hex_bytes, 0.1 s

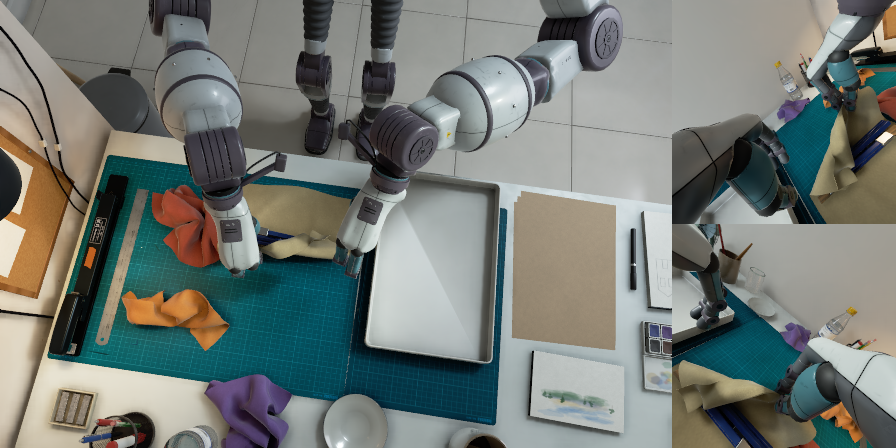R -156 937 225, -1 100 6, 5 6 -100, 0, tips 21 47 154, 32 63 155, 5 60 154. L 43 915 236, -3 100 -9, 37 10 92, 39, tips 21 -28 153, 30 -88 154, 6 -88 154. Base. Camera 1038, 1 96 29, 100 -1 0

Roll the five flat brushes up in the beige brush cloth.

7F481E7EC83280380CFFF8008008008008008008008008007F17FB7E880380E815A86800800800800800800800800800800800800
